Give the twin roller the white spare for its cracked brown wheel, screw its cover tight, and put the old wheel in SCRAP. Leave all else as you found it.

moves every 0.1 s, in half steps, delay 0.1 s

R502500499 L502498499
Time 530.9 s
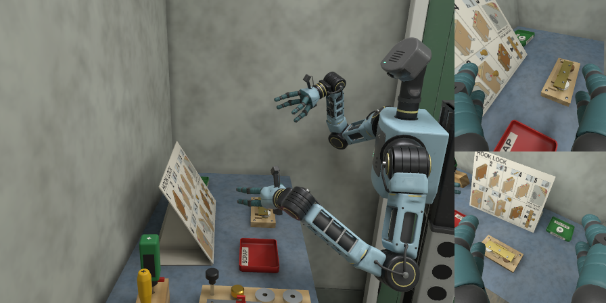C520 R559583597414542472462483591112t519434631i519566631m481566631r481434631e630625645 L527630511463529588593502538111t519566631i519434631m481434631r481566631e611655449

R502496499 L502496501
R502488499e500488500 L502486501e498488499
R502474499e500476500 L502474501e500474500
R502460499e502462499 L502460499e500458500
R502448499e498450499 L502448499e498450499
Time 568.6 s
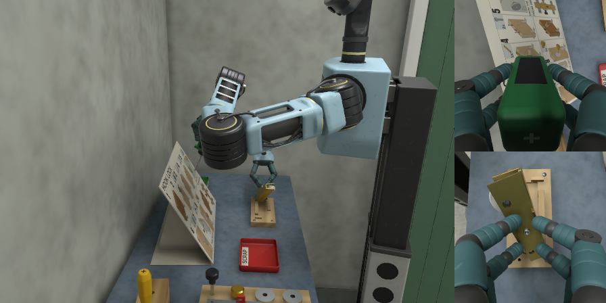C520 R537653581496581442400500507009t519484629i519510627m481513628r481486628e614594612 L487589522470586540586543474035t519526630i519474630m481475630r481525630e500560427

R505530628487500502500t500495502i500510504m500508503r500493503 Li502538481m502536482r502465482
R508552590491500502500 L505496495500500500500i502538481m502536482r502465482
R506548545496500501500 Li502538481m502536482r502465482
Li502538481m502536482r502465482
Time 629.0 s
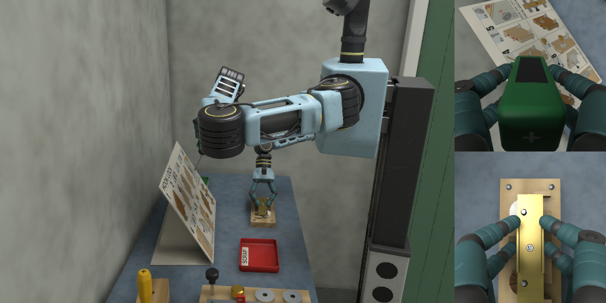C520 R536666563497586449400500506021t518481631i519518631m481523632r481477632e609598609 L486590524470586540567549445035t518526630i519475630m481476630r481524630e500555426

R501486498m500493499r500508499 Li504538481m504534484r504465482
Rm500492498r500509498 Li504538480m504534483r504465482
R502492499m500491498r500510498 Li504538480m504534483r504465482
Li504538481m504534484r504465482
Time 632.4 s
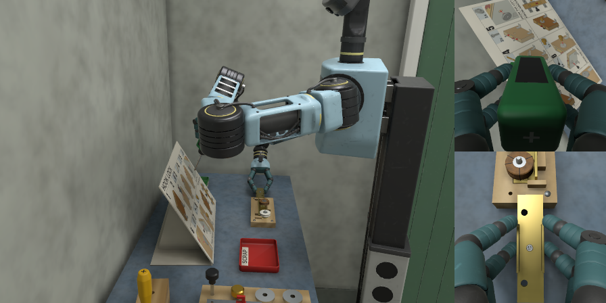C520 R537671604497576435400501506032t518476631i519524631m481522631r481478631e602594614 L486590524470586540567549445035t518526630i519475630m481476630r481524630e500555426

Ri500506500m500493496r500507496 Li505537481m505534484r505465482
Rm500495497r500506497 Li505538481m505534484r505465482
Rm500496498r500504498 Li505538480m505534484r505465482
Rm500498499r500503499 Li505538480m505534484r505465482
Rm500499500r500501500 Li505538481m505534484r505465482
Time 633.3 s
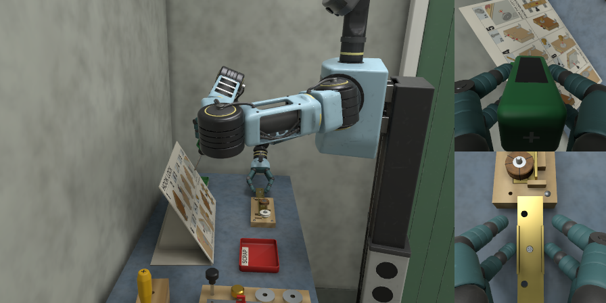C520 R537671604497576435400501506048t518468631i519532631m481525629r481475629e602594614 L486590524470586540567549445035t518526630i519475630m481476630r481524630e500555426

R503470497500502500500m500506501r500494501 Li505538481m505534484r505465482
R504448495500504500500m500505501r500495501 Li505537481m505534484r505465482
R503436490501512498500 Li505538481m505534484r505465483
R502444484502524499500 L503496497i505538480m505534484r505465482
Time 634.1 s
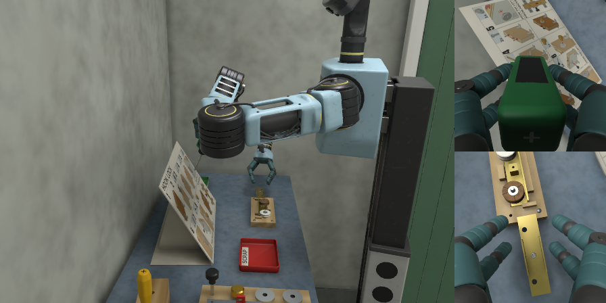C520 R537659600484577439404502527048t518468631i519532631m481531631r481469631e614588618 L486590524470586540567549445035t518526630i519475630m481476630r481524630e500555426

R504492472503544497500 Li505538481m505534484r505464482
R504494472503544497500 Li505538481m505534484r505464482
R504496472502544499500e534472504 Li505538481m505534484r505464482
R502498471502542499500e530474502 Li505538481m505534484r505464482
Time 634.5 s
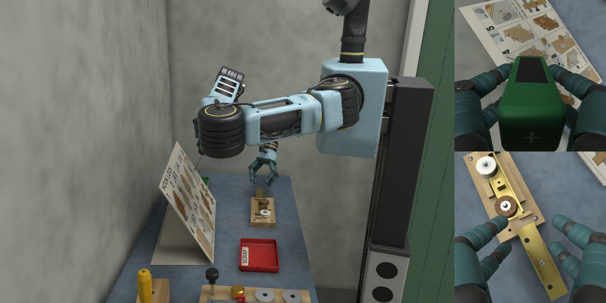C520 R536658596470579447415503552048t518468631i519532631m481532631r481469631e622583618 L486590524470586540567549445035t518526630i519475630m481476630r481524630e500555426

R502498471502542499500 Li505538481m505534484r505464482
R502498471502542499500 Li505538481m505534484r505464482
R502496471502544499500 Li505538481m505534484r505464482
R502496470502544499500 Li505538481m505534484r505464482
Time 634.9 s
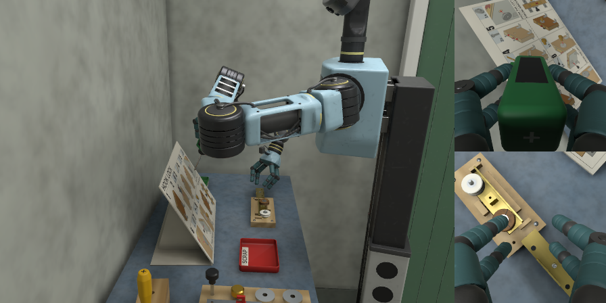C520 R536658591459580457431503572048t518468631i519532631m481532631r481468631e627579618 L486590524470586540567549445035t518526630i519475630m481476630r481524630e500554426

R502498470502544499500 Li505538481m505534484r505464482
R502498470502544499500 Li505538481m505534484r505464482
R502498470502544499500 Li505538481m505534484r505464482
R502500471503544497500 Li505538481m505534484r505464482
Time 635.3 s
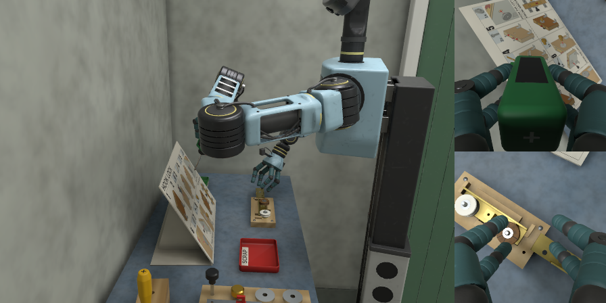C520 R536657586450581471453502588048t518468631i519532631m481532631r481468631e632580615 L486590524470586540567549445035t518526630i519475630m481476630r481524630e500555426

R502502471503544497500 Li505538481m505534484r505464482
R499504473503544497500 Li505538481m505534484r505464482
R499506473503544497500 Li505538481m505534484r505464482
R499506473505544497500 Li505538481m505534484r505464482
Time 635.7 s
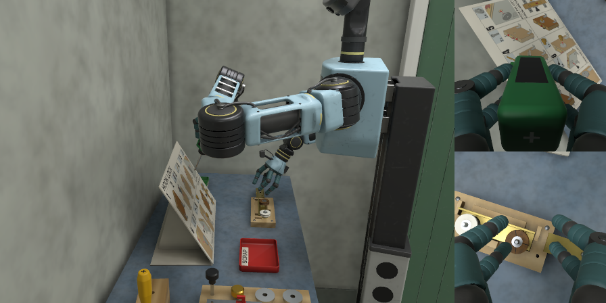C520 R536658582446583486478502597048t518468631i519532631m481532631r481468631e638590601 L486590524470586540567549445035t518526630i519475630m481476630r481524630e500554426

R501506473504540499500 Li505538481m505534484r505464482
R502504478502532499500 Li505538481m505534484r505464482
R501502484502524499500 Li505538481m505534484r505464482
Li505538481m505534484r505464482
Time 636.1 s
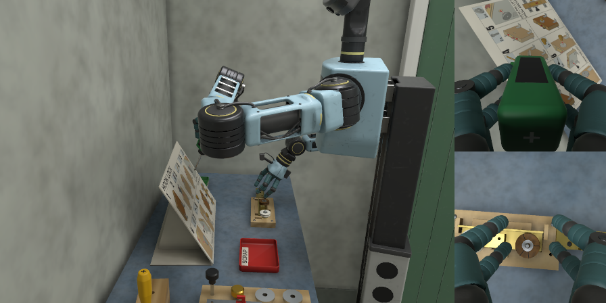C520 R536659578445584500500501600048t518468631i519532631m481532631r481468631e641598584 L486590523470586540567549445035t518526630i519475630m481476630r481524630e500555426

Li505538481m505534484r505464482
Li505538481m505534484r505464482
Li505538481m505534484r505464482
Li505538481m505534484r505464482
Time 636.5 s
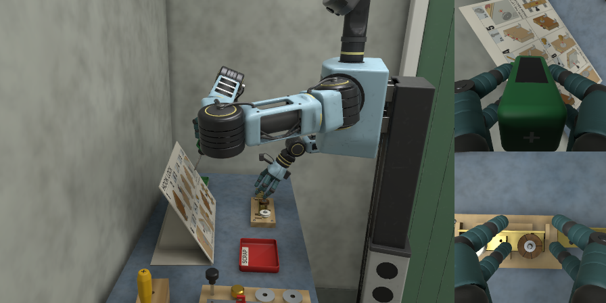C520 R535659578446584503504500600048t518468631i519532631m481532631r481468631e641600579 L486590523470586540567549445035t518526630i519475630m481476630r481524630e500555426

R504506499t500502500i500497500m500498500r500502500 Li505538481m505534484r505464482
R504520499t500506499i500492499m500492499r500508499 Li505538481m505534484r505464482
R506534500500502500500t500502500i500497500m500497500r500502500 Li505538481m505534484r505464482
R504536499i500501500m500501500r500499500 Li505538481m505534484r505464482
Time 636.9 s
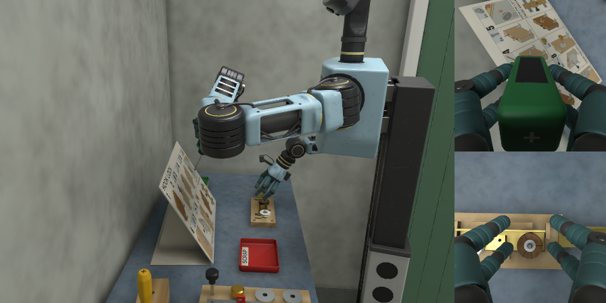C520 R536661578446584503504500600040t518471631i519528631m481528631r481472631e641600579 L486590523470586540567549445035t518526630i519475630m481476630r481524630e500555426

R504534499 Li505538481m505534484r505464482
R502526499 Li505538481m505534484r505464482
R502518501 Li505538481m505534484r505464482
R502510501 Li505538481m505534484r505464482
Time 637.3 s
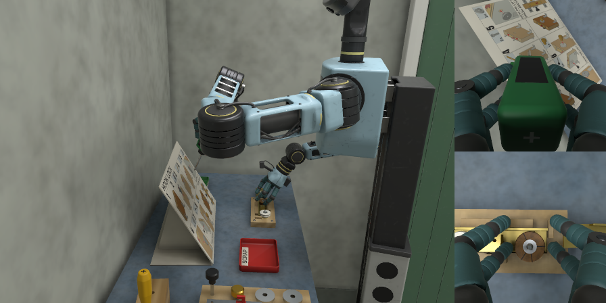C520 R536667578446584503505500600043t518471631i519530631m481530631r481470631e640601577 L486590523470586540567549445035t518526630i519475630m481476630r481524630e500555426

Li505538481m505534484r505464482
Li505538481m505534484r505464482
Li505538481m505534484r505464482
Rr500500501 Li505538481m505534484r505464482
Rt500509500i500491500m500491500r500509500 Li505538481m505534484r505464482
R502502499t500502500i500497500m500497500r500503500 Li505538481m505534484r505464482
R500504500t500505499i500493499m500493499r500508499 Li505538481m505534484r505464482
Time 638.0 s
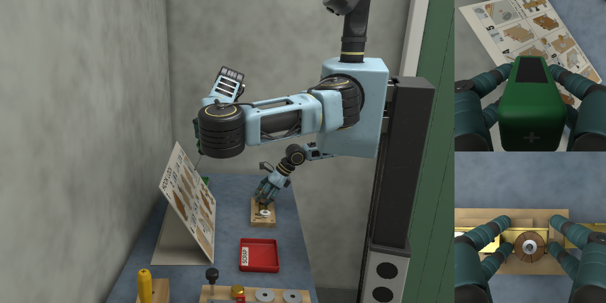C520 R536668578446584503505500600040t518473631i519528631m481528631r481471631e640601577 L486590523470586540567549445035t518526630i519475630m481476630r481524630e500555426

Rt500503499i500494499m500494499r500507499e498500508 Li505538481m505534484r505464482
R502504501500500500500t500505499i500494499m500493499r500508499 Li505538481m505534484r505464482
Li505538481m505534484r505464482
R502502501 Li505538481m506534484r505464482
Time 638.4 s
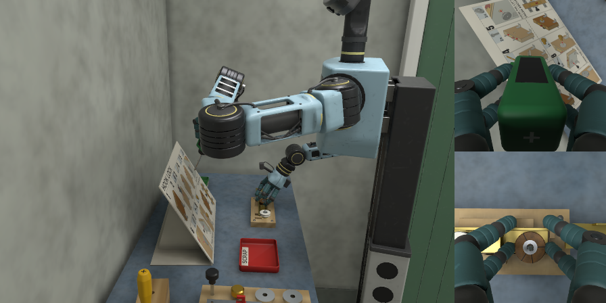C520 R536668577446584503505500600027t518478630i519521630m481525631r481474631e640601578 L486589523470586540567549445035t518526630i519475630m481476630r481524630e500554426

R502498501 Li505538481m506534484r505464482
R502490501 Li505538481m506534484r505464482
R502482501 Li505538480m506534484r505464481
R502470501 Li505538480m506534484r505464481
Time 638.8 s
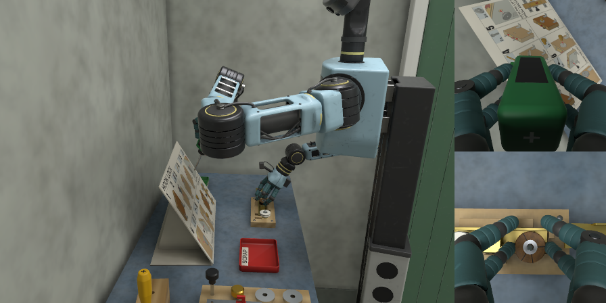C520 R536667577446584502505500600024t518480630i519519630m481525631r481474631e640601579 L486590523470586540567549445035t518526630i519475630m481476630r481524630e500555426

R502458501 Li505538481m506534484r505464482
R504448495500494500500 Li505538481m506534484r505464482
R505440483500482500500 Li505538481m506534484r505464482
R509440467500470500500 Li505538480m506534484r505464481
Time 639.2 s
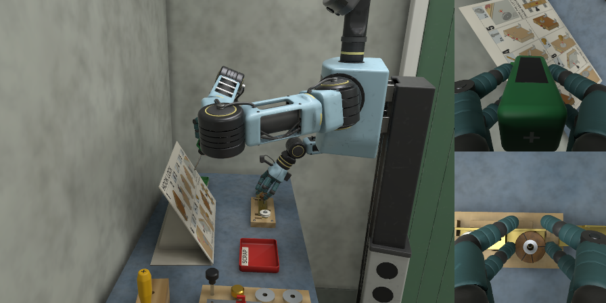C520 R536660577446584502503500600023t518480630i519519630m481525631r481474631e641600580 L486590523470586540567549445035t518526630i519475630m481476630r481524630e500554426

R509446455499460502500 Li505538480m506534484r505464481
R507460438499456502500 Li505538481m506534484r505464482
R499478415500454500500e474502538 Li505538481m506534484r505464482
R493490394500452500500 Li505538480m506534484r505464481
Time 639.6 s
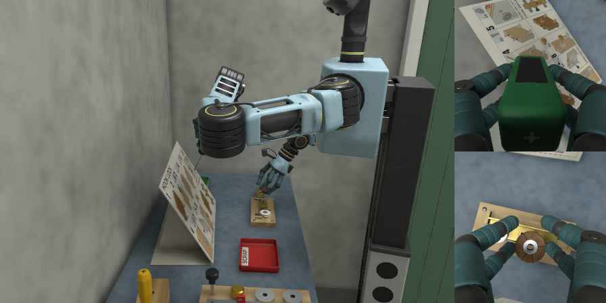C520 R537651568446584489480500598023t518480630i519519630m481525631r481474631e642596587 L486590524470586540567549445035t518526630i519475630m481476630r481524630e500554426

R487500378500452500500 Li505538480m506534484r505464481
R485504371500452500500 Li505538481m506534484r505464482
R484506366498454499500 Li505538481m506534484r505464482
R483508364498454501500 Li505538480m506534484r505464481
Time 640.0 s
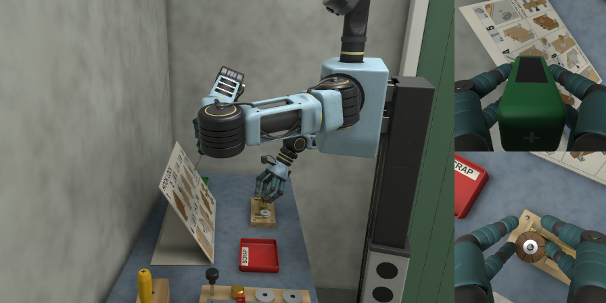C520 R535651547452584475454499589023t518480630i519519630m481525631r481474631e634601588 L486590523470586540567549445035t518526630i519475630m481476630r481524630e500554426

R481512362498456501500 Li505538480m506534484r505464481
R479516363500458500500 Li505538480m506534484r505464481
R477520362500462500500 Li505538481m506534484r505464482
R475524364498466499500 Li505538481m506534484r506464482
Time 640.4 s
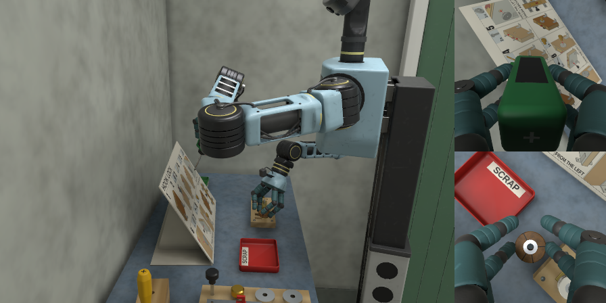C520 R531654524460584464433499574023t518480630i519519630m481525631r481474631e623610581 L486590523470586540567549445035t518526630i519475630m481476630r481524630e500554426

R474528366498468501500 Li505538480m506534484r506464481
R476526374498472501500e424520439 Li505538480m506534484r506464481
R480522394499476502500 Li505538480m506534484r506464481
R487516423500484500500 Li505538481m506534484r506464482
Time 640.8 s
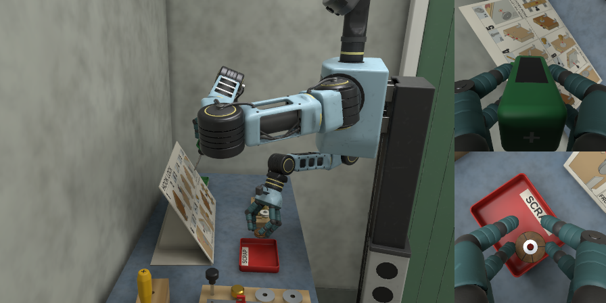C520 R527659501467584457420500560023t518480630i519519630m481525631r481474631e609615569 L486590523470586540567549445035t518526630i519475630m481476630r481524630e500554426

R493508459 Li506538481m506534484r506464482
R499502483498496499500 Li506538480m506534484r506464481
Li506538480m506534484r506464481
Li506538480m506534484r506464481
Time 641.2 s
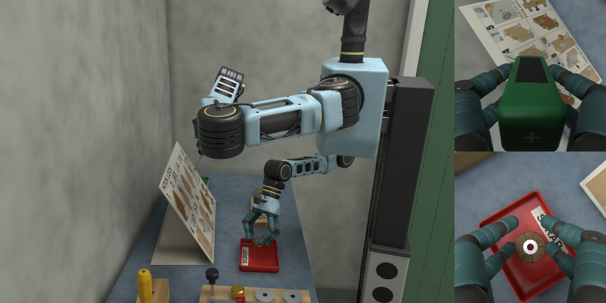C520 R525661493470584455417500556023t518480630i519519630m481525631r481474631e603616564 L486590523470586540567549445035t518526630i519475630m481476630r481524630e500554426

Li506538480m506534484r506464481
Li506538480m506534484r506464481
Li506538480m506534484r506464481
R503500503 Li506538480m506534484r506464481
Li506538480m506534484r506464481
Li506538480m506534484r506464481
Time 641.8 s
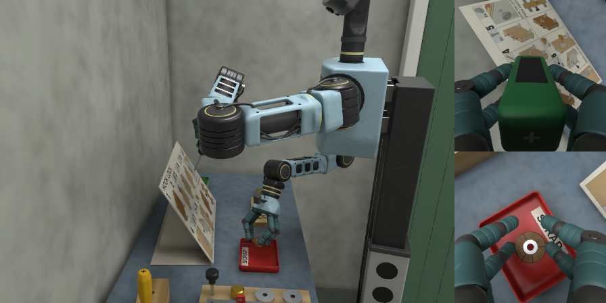C520 R525661493470584455417500556023t518480630i519519630m481525631r481474631e603616564 L486590523470586540567549445035t518526630i519475630m481476630r481524630e500555426

Li506538480m506534484r506464481
Li506538480m506534484r506464481
Li506538480m506534484r506464481
Li506538480m506534484r506464481
Li506538480m506534484r506464481
Li506538480m506534484r506464481
Li506538480m506534484r506464481
Li506538480m506534484r506464481
Li506538480m506534484r506464481
Li506538480m506534484r506464481
Li506538480m506534484r506464481
Li506538480m506534484r506464481
Li506538480m506534484r506464481
Li506538480m506534484r506464481
Li506538480m506534484r506464481
Li506538480m506534484r506464481
Li506538480m506534484r506464481
Li506538480m506534484r506464481
Li506538480m506534484r506464481
Li506538480m506534484r506464481
Li506538480m506534484r506464481
Li506538480m506534484r506464481
Li506538480m506534484r506464481
Li506538480m506534484r506464481
Li506538480m506534484r506464481
Li506538480m506534484r506464481
Li506538480m506534484r506464481
Li506538480m506534484r506464481
Li506538480m506534484r506464481
Li506538480m506534484r506464481
Li506538480m506534484r506464481
Li506538480m506534484r506464481
Li506538480m506534484r506464481
Li506538480m506534484r506464481
Li506538480m506534484r506464481
Li506538480m506534484r506464481
Li506538480m506534484r506464481
R502510501 Li506538480m506534484r506464481
R502528501 Li506538480m506534484r506464481
R502542501 Li506538480m506534484r506464481
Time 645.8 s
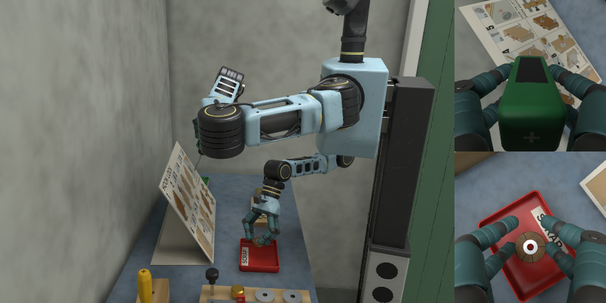C520 R525661494470584455417500556023t518480630i519519630m481525631r481474631e603616564 L486590523470586540567549445035t518526630i519475630m481476630r481524630e500555426

R504546501 Li506538480m506534484r506464481
R504542501 Li506538480m506534484r506464481
R504538501 Li506538480m506534484r506464481
R502528501 Li506538480m506534484r506464481
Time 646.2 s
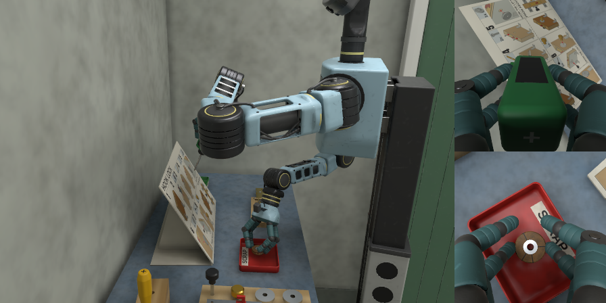C520 R525669494470584455417500556023t518480630i519519630m481525631r481474631e603616564 L486590523470586540567549445035t518526630i519475630m481476630r481524630e500555426

R502516501 Li506538480m506534484r506464481
Li506538480m506534484r506464481
Li506538480m506534484r506464481
Li506538480m506534484r506464481
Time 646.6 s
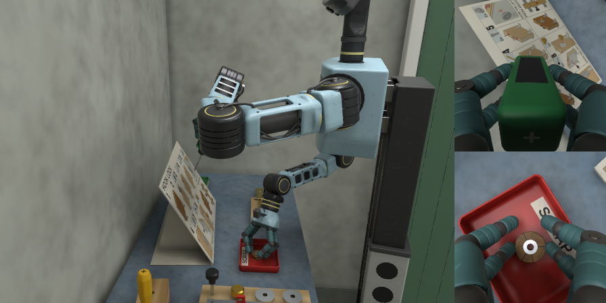C520 R525672494470584455417500556023t518480630i519519630m481525631r481474631e603616563 L486590523470586540567549445035t518526630i519475630m481476630r481524630e500554426

Li506538480m506534484r506464481
Li506538480m507534484r506464481
Li506538480m507534484r506464481
Li506538480m507534484r506464481
Li506538480m507534484r506464481
Li506538480m507534484r506464481
Rt500499500r500506499 Li506538480m507534484r506464481
Rt500495501i500505501m500499500r500501500 Li506538480m507534484r506464481
R502498501t500489501i500512501m500505500r500495500 Li506538480m507534484r506464481
Rt500488501i500514501m500508500r500492500 Lt499476491i506538480m507534484r506464481
Rm500509500r500492500 Li506538480m507534484r506464481
Rm500505500r500495500 Li506538480m507534484r506465481
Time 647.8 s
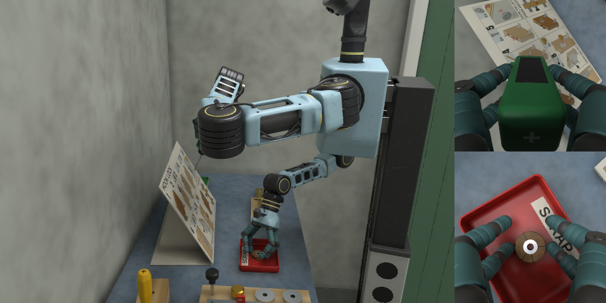C520 R525672494470584455417500556042t518470631i519528631m481529631r481471631e603616563 L486590523470586540567549445035t518526630i519475630m481476630r481524630e500555426

Li506538480m507534484r506465482
Li506538480m507534484r506465482
Li506538480m507534484r506465482
Li506538480m507534484r506465482
R504496501 Li506538480m507534484r506465482
R504486501 Li506538480m507534484r506465482
R504470501 Li506538480m507534484r506465482
